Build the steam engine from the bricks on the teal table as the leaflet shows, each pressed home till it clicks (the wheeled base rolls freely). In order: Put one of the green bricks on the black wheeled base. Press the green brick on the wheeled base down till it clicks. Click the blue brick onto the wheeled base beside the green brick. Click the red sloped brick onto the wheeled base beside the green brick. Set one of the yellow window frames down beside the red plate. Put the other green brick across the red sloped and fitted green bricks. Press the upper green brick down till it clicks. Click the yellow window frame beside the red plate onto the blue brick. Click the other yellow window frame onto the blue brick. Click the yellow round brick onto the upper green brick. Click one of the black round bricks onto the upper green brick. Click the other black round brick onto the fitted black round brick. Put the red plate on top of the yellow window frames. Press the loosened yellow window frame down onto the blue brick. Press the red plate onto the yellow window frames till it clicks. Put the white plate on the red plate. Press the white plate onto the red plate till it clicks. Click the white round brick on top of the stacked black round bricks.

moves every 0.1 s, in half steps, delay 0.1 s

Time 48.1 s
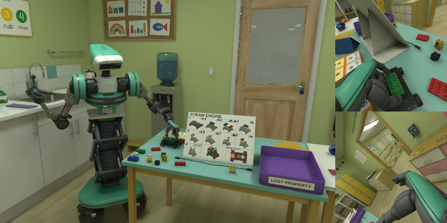C513 R319565635598508483483499401096t515488623i521606624m504606625r487607622l472604602e299631715 L508651680480592465414501551038t519489625i514416625m506455563r490457556l478458551e473619791

L500496500t502501500i499498500
Lt501501500i499498500
L500496500t501503500i500496500m500500501
L500496500t498509499i501492500m500501505r500501502l500500503
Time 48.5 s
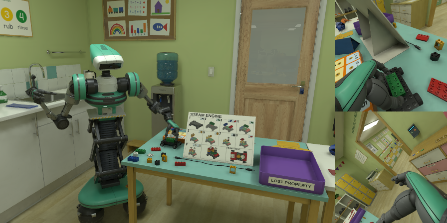C513 R319565635598508483483499401096t515488623i521606624m504606625r487607622l472604602e299631715 L508650680480592465414501551043t521492625i513413625m506455563r490457556l478458551e473618791

L500494500503498499500t495508500i501492500m500500506r500502506l501502505
L498490499512496495500t495504500i501497500m500500506r500501504l500501503
L498482496522494490500i501501500m500500506r500501506l501502504
L499476495529492487500t498499500i501502500m500501505r500501505
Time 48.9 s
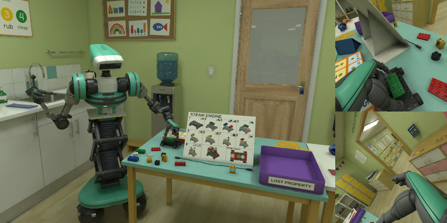C513 R319565635598508483483499401096t515488623i521606624m504606625r487607622l472604602e299631715 L508649680483594470413500550054t517500624i514406625m506456570r490459561l478460555e474618790

L499476495531490486500r500502503l501501503
L509484492526492487500r500500502
L524492486519494490500r500500501l500500501
L532498481516496493500l500500501
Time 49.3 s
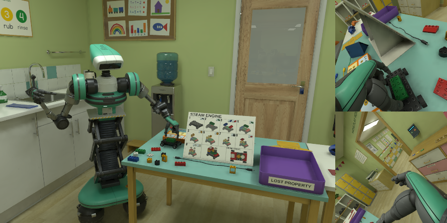C513 R319565635598508483483499401096t515488623i521606624m504606625r487607622l472604602e299631715 L509645679493599488410499544052t515499624i515408625m506457574r490460565l479461559e481617780

L533498480513496494500
L533498480513496494500
L530500480513496494500
L520500486509498496500
